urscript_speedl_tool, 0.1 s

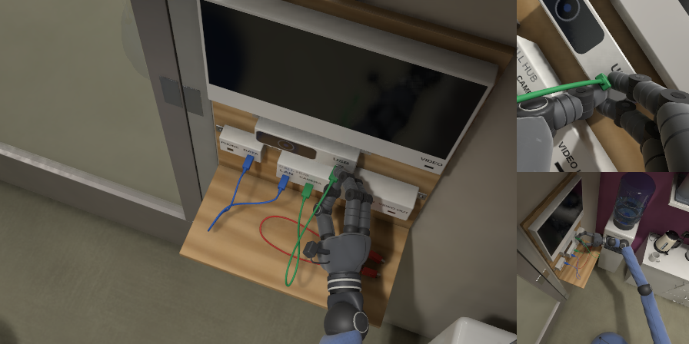R 159 1129 519, 0 -9 100, 60 -80 -7, 0, tips 0 -7 174, 15 14 178, -15 2 174. Base. Camera 1398, 1 90 43, 100 -1 0

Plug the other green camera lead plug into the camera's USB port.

speedl(in_tool([0.011, -0.009, -0.002, -0.29, -0.63, 0.04]), a=5)
rq_move(255)
set_thumb([0.000, 0.000, 0.000])
set_index([0.000, 0.000, 0.000])
set_middle([0.000, 0.000, 0.000])
set_base([0.000, 0.000, 0.00])
